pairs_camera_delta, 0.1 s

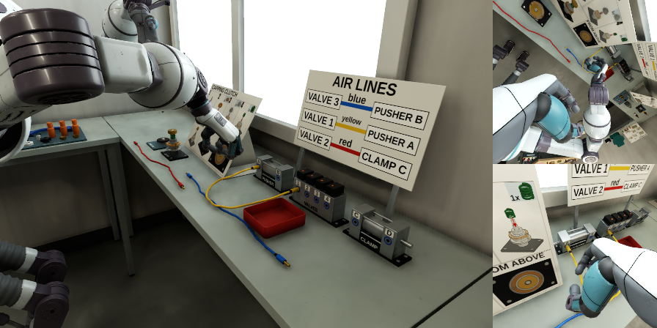R -86 -28 1039, -19 72 67, 92 36 -12, 12, tips 24 35 133, 26 81 135, 9 54 93. L -283 -387 970, 33 32 -89, -1 -94 -35, 25, tips 21 -35 153, 30 -81 155, 6 -81 155. Camera 1320, 0 -93 -37

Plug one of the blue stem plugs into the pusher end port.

R: position x=-26 y=+6 z=+0 rotation rx=+0.3 ry=-11.4 rz=-9.8 grip=+1 thumb thumb_x=+0 thumb_y=+0 thumb_z=+0 index index_x=+0 index_y=+0 index_z=+0 middle middle_x=+0 middle_y=+0 middle_z=+0 | L: position x=+0 y=+0 z=+0 index index_x=+0 index_y=+0 index_z=+0
